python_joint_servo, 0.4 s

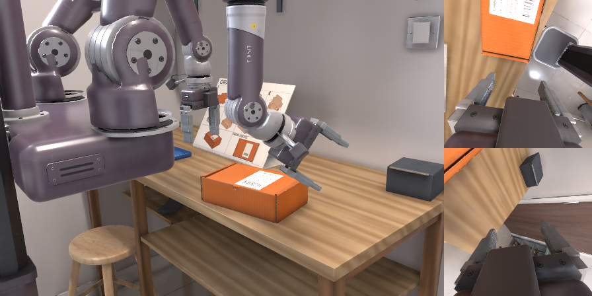R joints 1 11 65 106 17 -56 -89, 453 -249 169, 77 -26 -58, 55 -20 81, 94. L joints -11 37 0 123 1 20 -67, 399 121 179, 0 -1 -100, -98 -22 0, 94. Torso joints 806. Base. Camera -207 -747 428, 59 76 -26, 78 -62 -3
right.servo_j([0.012, 0.188, 1.133, 1.848, 0.305, -0.979, -1.547])
right.gripper.move(0.094)
left.servo_j([-0.194, 0.637, -0.009, 2.155, 0.014, 0.350, -1.168])
left.gripper.move(0.094)
torso.move(0.806)
base.move(0.000, 0.000, 0.000)

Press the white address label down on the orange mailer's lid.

right.servo_j([0.012, 0.189, 1.133, 1.847, 0.306, -0.978, -1.548])
left.servo_j([-0.063, 0.549, 0.003, 2.237, -0.010, 0.354, -1.277])
